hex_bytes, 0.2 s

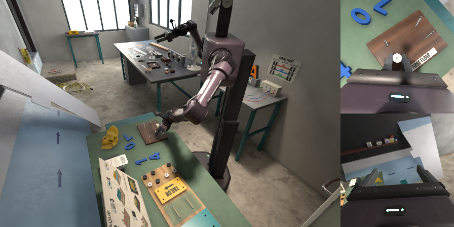R -95 290 1404, -93 29 -21, -22 2 98, 110. L -83 826 960, -55 82 15, 26 0 97, 23. Base. Camera 878, 1 57 82, 100 -2 0

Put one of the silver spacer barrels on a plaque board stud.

8008008008008008000007BB7FD86A800800800A93800800800
